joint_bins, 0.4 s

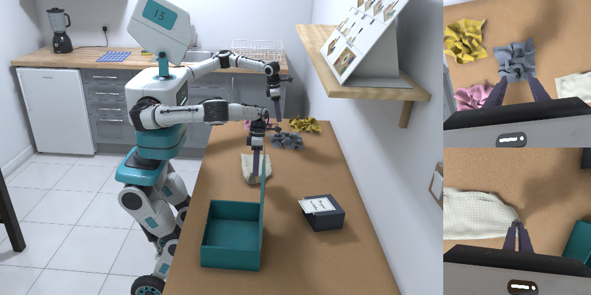R joints 105 18 -116 88 100 -81 64, 484 -126 854, 1 -21 -98, 3 -98 21, 7. L joints 106 47 -103 83 94 -80 38, 579 297 943, 20 0 -98, 3 -100 0, 56. Torso joints 311. Base. Camera 515 -1454 1673, -12 88 -47, 99 14 0

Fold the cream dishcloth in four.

132 156 121 142 123 134 113 10 128 128 128 128 128 128 128 112 128 128 128 128
